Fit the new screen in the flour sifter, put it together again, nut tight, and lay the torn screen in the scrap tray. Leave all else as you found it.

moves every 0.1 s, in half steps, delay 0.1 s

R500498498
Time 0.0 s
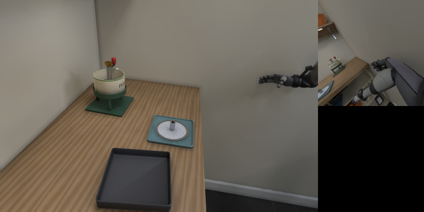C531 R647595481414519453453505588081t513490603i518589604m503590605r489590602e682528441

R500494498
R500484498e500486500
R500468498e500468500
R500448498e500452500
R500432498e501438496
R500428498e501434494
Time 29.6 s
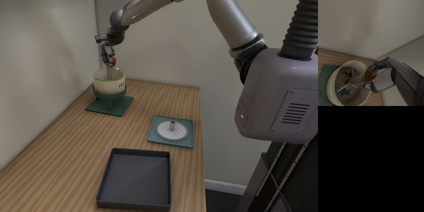C531 R455574453502600500433501574023t514521604i520557606m505556605r491534551e533496413

R501498494498346501500
R501498494497348502500t499511497i499491498m500492497r500501498
R501496497498348504500
R503494501498350504500
R503494505498350504500t505513497i499495499m500491497r500501499
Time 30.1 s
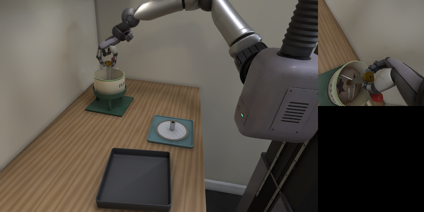C531 R455574452502600501402503482023t509520604i520554605m505557605r491535548e548507452

R505494504497352502500
R505496504494368502500
R506496501494390502500t501515497m500494498
R506498498494426502500
hold
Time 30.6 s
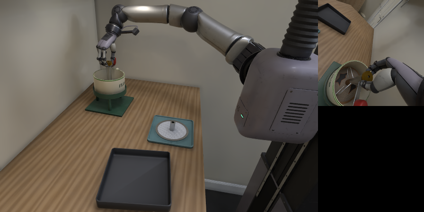C531 R455574453500600502450502413023t515520605i520556606m505555605r491536547e537527456

Rt498513497
hold
hold
hold
hold
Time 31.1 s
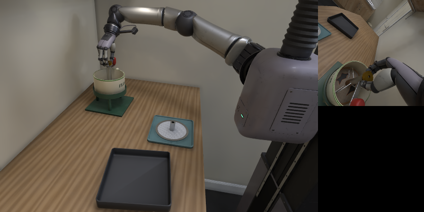C531 R455574453500600500461500408023t513521605i520556606m505556605r491536547e532530452

hold
hold
R504496499
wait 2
R504496499500502500500t500509498i499495499m500494498
R504496499500508500500t500503499i500498499m500498499
R504496499500530500500t500499500i500501500m500501500
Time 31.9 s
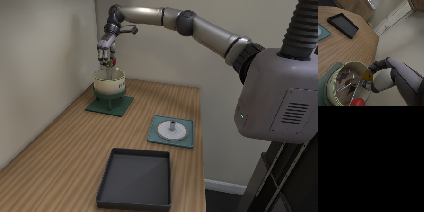C531 R455574453500600500461500408023t513521605i520556606m505556606r491536547e532530452

R503496498500560500500t500498500i500502500m500502500
R503496498500596500500t500496500i500503500m500503500
R503498498501624502500t500495500i500504500m500503500e594440548
R502498496501640502500t500497500i499505499m500504499r500499504
R502498492499648503500
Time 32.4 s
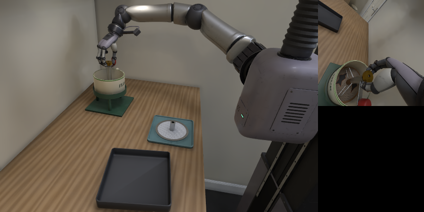C531 R455574453502600501427502432031t513517605i521561606m505561606r491536547e543523459

R501498490498650504500r500499504
R501498494499654506500i500499500m501500500r500499504
R504494502501654504500m500499500r500499504
R503492508503656505500
R501488509503656505500
